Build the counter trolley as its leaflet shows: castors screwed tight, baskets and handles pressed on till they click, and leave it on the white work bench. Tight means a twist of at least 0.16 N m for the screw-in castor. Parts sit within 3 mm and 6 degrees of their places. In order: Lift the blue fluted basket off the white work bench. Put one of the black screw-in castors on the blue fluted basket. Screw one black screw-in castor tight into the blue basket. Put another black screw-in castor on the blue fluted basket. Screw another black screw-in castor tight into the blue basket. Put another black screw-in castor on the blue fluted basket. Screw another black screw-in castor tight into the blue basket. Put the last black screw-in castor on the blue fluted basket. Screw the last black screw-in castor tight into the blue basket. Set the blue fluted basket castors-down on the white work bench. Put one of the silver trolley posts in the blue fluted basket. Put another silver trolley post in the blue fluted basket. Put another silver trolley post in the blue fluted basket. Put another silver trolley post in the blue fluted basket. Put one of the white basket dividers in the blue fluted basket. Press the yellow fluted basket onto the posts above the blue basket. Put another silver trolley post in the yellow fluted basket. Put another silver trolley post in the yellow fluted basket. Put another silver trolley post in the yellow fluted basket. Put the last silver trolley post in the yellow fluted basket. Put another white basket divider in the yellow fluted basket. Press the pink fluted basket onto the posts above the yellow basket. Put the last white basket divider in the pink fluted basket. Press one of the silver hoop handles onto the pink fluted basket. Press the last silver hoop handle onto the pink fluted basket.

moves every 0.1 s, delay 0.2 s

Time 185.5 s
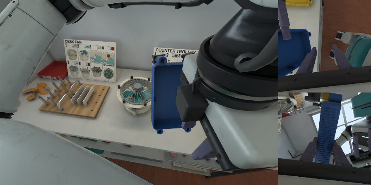C548 R539567307400500496503449414044e620538242 L528561271516599501505500400052e461505319 E523548

R506511489469500500500
R505515491469500500500
R503517493469499500500e500506499
R502518496471499500500e498509503
R501516498476500500500e498506503
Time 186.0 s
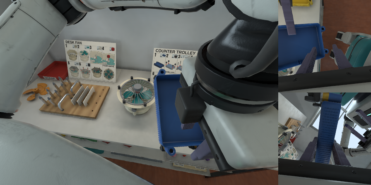C548 R542574300400500497502408460044e622535239 L528562271516599501505501400052e461506319 E523548

R500511499484500500500e498504503
R499507499491500500500
hold
R500499500
R500499500500500501500
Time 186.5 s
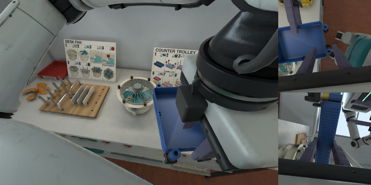C548 R543581299400500496500400499044e621537241 L528562271516599501505501400052e461505319 E523548

hold
L502503500500500500484
L507508500
L513516500
L519527501500499500500
L518533501
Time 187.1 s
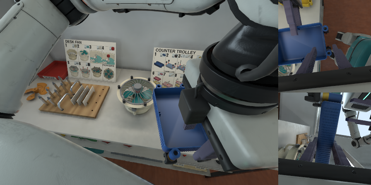C548 R543581299400501496500400499044e621537241 L531564271516599501505501400046e463506319 E523548

R500498500 L509534500
L503529499
L500521500
L500512500
L500505500
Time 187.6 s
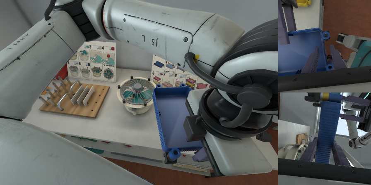C548 R543581299400501496500400499044e621537241 L536581271516599502506501400036e469514319 E523548

hold
hold
hold
L500500500500500500464
hold
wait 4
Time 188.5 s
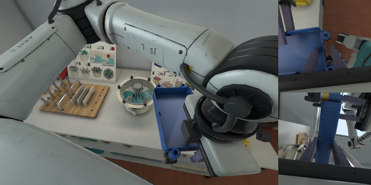C548 R543581299400500496500400499044e621537241 L536583271516599502506501400036e469516320 E523548

hold
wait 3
R500500500500500501531
hold
hold
hold
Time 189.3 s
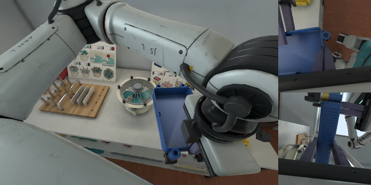C548 R543581299400500496500400499044e621537241 L536583271516599501506500400003e469516320 E523548

hold
L500498501
hold
hold
R504500500
R511500500
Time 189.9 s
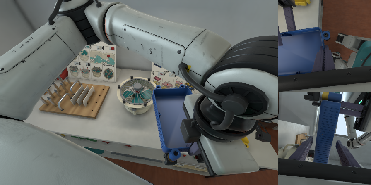C548 R543581299400500496500400499075e621538241 L536583271516599500506499400003e469516320 E523548

R523500501 L496499500
R537500501 L489499500
R540501501510500497500 L489501509
R533504502528499493500e504505491 L499505524e485502506
R526505503541497491500 L513508534501501500500e492505504
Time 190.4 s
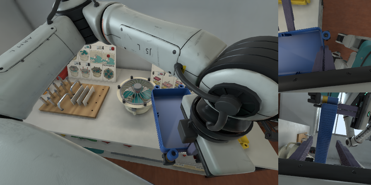C548 R553581300400500496500400499075e621539240 L534583271516599500506499400003e467516321 E523548

R523507503546495490500 L528509538
R522507503547492489500 L536512537502500500500
R521507504547490489500 L537516535
R519506505546488489500 L534524531502501499500
R518507504545486489500 L529534526
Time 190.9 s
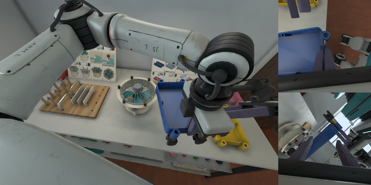C548 R568584301402519496489428432075e623540237 L544589288516599499505498400003e466522323 E523548

R518507504544484489500 L522542519
R519507504543482490500 L515548513503500499500
R518506504543480490500e500496502 L508550507
R517507504542478489500e500493500 L503549502e503513498
R517506504541476489500 L501541500e506519496
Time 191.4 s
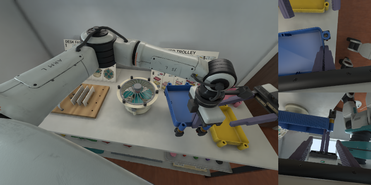C548 R579588304410542496507506400075e623539236 L557609301517599499503498400003e474535321 E523548

R518506503539474489500 L501527500502500500500
R518506504538472489500 L500514499
R518507504537470489500 L500505499
R518506504535468489500
R517506504534467489500 L500498500
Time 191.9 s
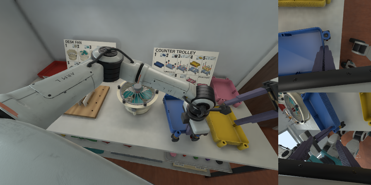C548 R589591306422563497554564446075e623536236 L558629302518598499503499400003e475545319 E523548

R517506505532466489500
R518506504530464489500
R519505504528462489500
R519506505527461489500
R519506505525460489500
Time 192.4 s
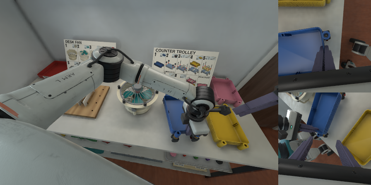C548 R599595308440580497575558533075e623535237 L558629301518598500503499400003e476545319 E523548

R519506504523459488500
R520505504521458488500
R520505504519457488500e499493503
R520505505516456488500
R521505505514455488500
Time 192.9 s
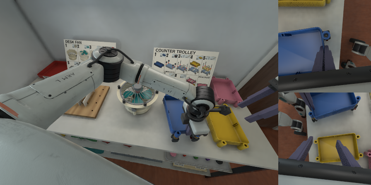C548 R610598311461592498529514595075e622534238 L558629301518598500503499400003e476545319 E523548

R522505505512454488500
R523506505510454488500
R523505506508455488500
R523505506505456489500
R520504505503464490500
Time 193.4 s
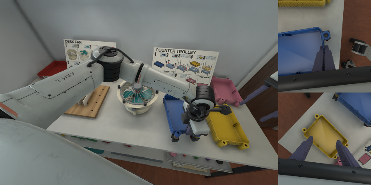C548 R622601314484599499446492584075e621532240 L558628301518598500503499400003e475545319 E523548

R514503503502475493500
R508501501501486496500
hold
hold
hold
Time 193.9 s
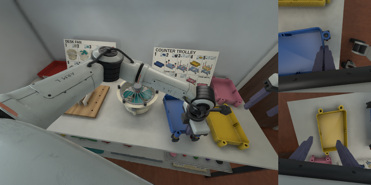C548 R631603316499600500408499539075e620532242 L558629301518598500503499400003e475545319 E523548

R500500500500500500500
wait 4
L500498501
hold
hold
L500498501
hold
L500499500
L500504500
L500509500
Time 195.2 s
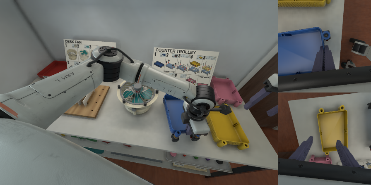C548 R631603316499600500408500539075e620532242 L558628302518598500503499400003e475544319 E523548

L500512501
L500511500
L500508500
L500505501
hold
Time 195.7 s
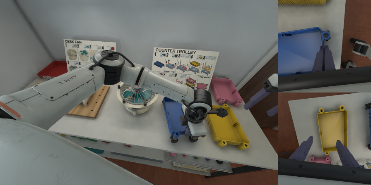C548 R631603316499600500408500539075e620532242 L558633301518598499503499400003e476547319 E523548

hold
hold
hold
L499501500
hold
L499502500
hold
hold
L499502500501500501535
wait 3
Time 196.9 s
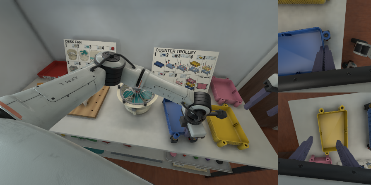C548 R631603316500600500408500539075e620532242 L558635302518598501503500400003e477548318 E523548

hold
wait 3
L500500500500500500500
hold
L500496500
L500489499
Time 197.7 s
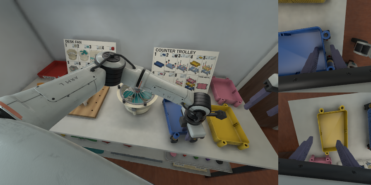C548 R631603316499600500408500539075e620532242 L558635302517599501503500400038e476548318 E523548

L500476500500499500500
L498463502501497501500
L491455505501494501500
L481454509501491501500
L471460515501490502500
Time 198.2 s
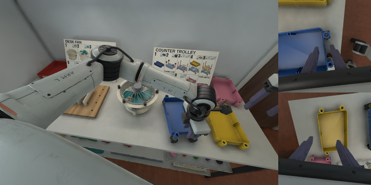C548 R631603316499600500408500539075e620532242 L558625302517599502505501400038e475542320 E523548

L463468519500489502500
L458476522500488502500
L454482524501487502500
L453487525502487502500
L452491526502487503500
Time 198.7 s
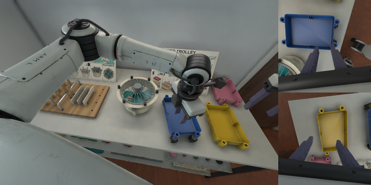C548 R631603316499600500408500539075e620532242 L541605310514599506525503403038e459530325 E523548

L451495526502487502500
L450497526502486502500e455493498
L451498526502485502500
L452500526502485501500
L451502526502486501500
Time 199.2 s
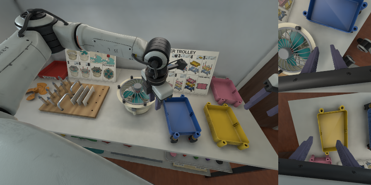C548 R631603316499600500408500539075e620532242 L514600325509599514548507413038e434525327 E523548

L451502526503485501500
L451503525503485501500
L451504526503485501500
L451505526504485500500e463503481
L452506526504485500500
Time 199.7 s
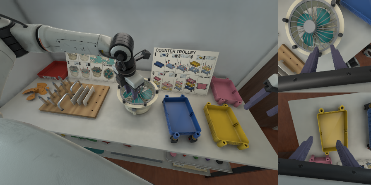C548 R631603316499600500408500539075e620532242 L487601339504598520571511430038e410527321 E523548

L452506525504485500500
L451507525504485500500
L451507525504485499500
L452506526505485499500
L452506526505485499500
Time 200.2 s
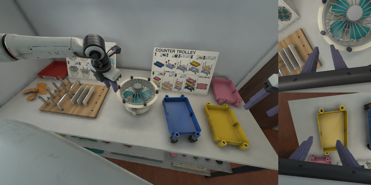C548 R631603316499600500408500539075e620532242 L460604353498596527588515454038e391531309 E523548

L452507526505485499500
L452506526505486498500
L452506525505486498500
L452506525505487498500
L452507525505487498500
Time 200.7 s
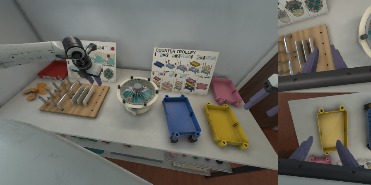C548 R631603316499600500408500539075e620532242 L433608367493594534597514482038e380534298 E523548

L452507525506487498500
L452506526506487498500
L452506526505488498500
L452506525505489497500
L452506525505489497500
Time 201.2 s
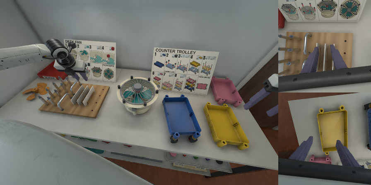C548 R631603316499600500408500539075e620532242 L406611381487591540599510509038e376536292 E523548

L452507525505489498500e503499506
L454507525505490498500e505499509
L457506524505491498500e506500511
L465504520504493498500e508501511
L476502514503496499500
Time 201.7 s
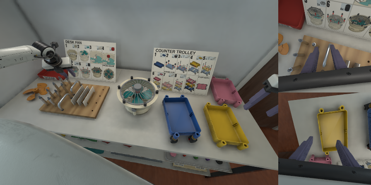C548 R631603316499600500408500539075e620533242 L379616395483588544595503530038e377537294 E523548

L487502507502498500500
L496501503501499500500
hold
L500500500
hold
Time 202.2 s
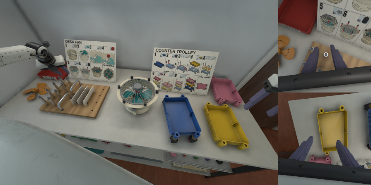C548 R631603316500600500408500539075e620532242 L367617401481586547593500537038e380537298 E523548

L500503500
L500507500
L500515501
L501524501
L501530500
L500529500
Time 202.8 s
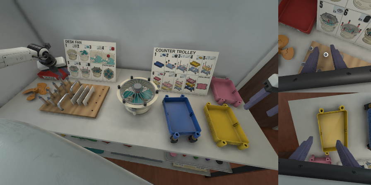C548 R631603316499600500408500539075e620532242 L367620401481586547593500537038e381538299 E523548

L500523500
L500516500
L500509500
hold
L500500500
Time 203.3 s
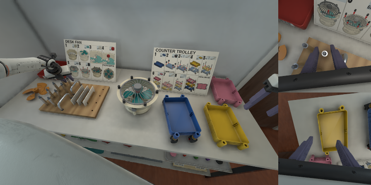C548 R631603316500600500408500539075e620532242 L367634402481586547593500537038e385543303 E523548

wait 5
L501500501
hold
L500500500
hold
L500500500500499500462
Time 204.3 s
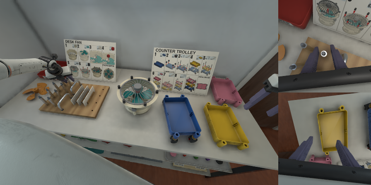C548 R631603316499600500408500539075e620532242 L367635402481586547593500537038e385543303 E523548

hold
hold
hold
hold
hold
L500498500
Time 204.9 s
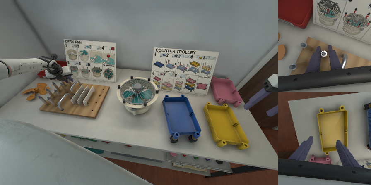C548 R631603316499600500408500539075e620532242 L367635402481586547593500538016e385543303 E523548

L500492500
L500483499499501500500
L503470499499503500500
L509458498499505500500
L519455496498506500500
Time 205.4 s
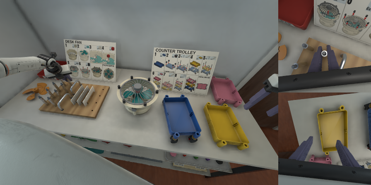C548 R631603316499600500408500539075e620532242 L368631402481587546593500537015e384542302 E523548

L528457495497507500500
L536462493497508500500
L543467492498508500500
L547473491498508500500
L550477490497509500500
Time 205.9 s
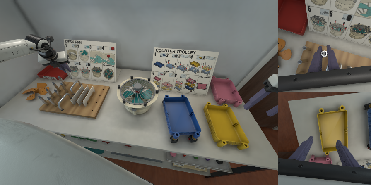C548 R631603316499600500408500539075e620532242 L380608399487588545597501526015e378536295 E523548

L551482490497510500500e504493504
L553484491498510499500e507491507
L554487490498510499500
L553488489498510499500
L554490489498511500500
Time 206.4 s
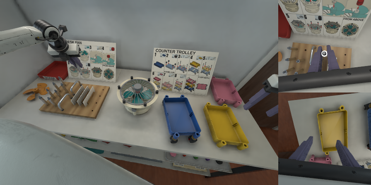C548 R631603316500600500408500539075e620533242 L407596394494590544600502509015e379533296 E523548

L554491489498511500500
L554493489498511499500
L554493490499511499500
L554494490499511499500
L555495489499511499500e520492517
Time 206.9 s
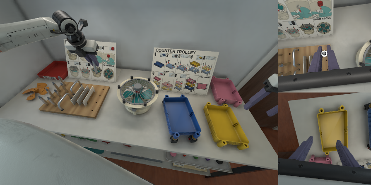C548 R631603316500600500408500539075e620532242 L437590388503591541599502488015e386530304 E523548

L555496489499511499500e522491517
L554496489500511499500e524493517
L554497489500511499500e526495517
L555497489500511499500e527495516
L555498489500511499500e530496516
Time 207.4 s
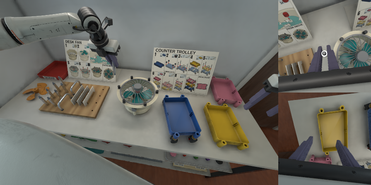C548 R631603316500600500408500539075e620533242 L467588382512591538595501468015e397526313 E523548

L554498490500511498500e530496514
L554499490501511498500
L554500489501511499500
L554501489501511499500
L555501489501510498500
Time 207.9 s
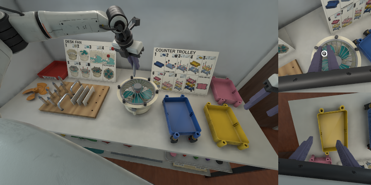C548 R631603316500600500408500539075e620532242 L498586376522591535586499449015e414524322 E523548

L555502489502510498500
L554503489502510498500
L554505490502510498500
L553507489502510498500
L553509489502509498500
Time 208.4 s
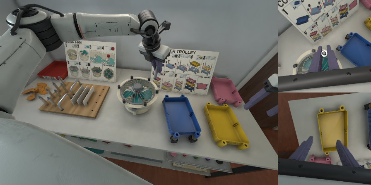C548 R631603316500600500408500539075e620532242 L528587370530590532574499433015e436525327 E523548

L552511490502508499500
L551517490502508499500
L548522490502508498500
L540528492502507498500
L531533495502506498500
